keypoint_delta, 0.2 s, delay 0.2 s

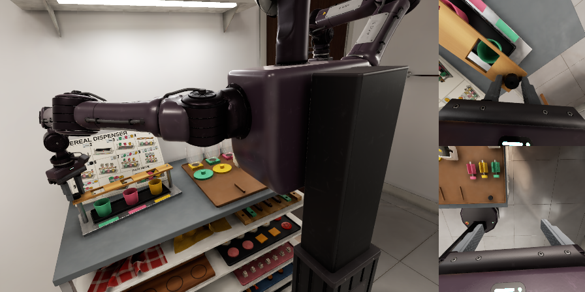R 441 144 1032, 0 100 0, 85 0 52, 110. L -560 414 687, 0 100 0, -29 0 -96, 37. Base. Camera 1355, -3 36 93, 100 8 0

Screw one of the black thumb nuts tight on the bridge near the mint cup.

R500500500 L501500500520500535476500466 B500500500
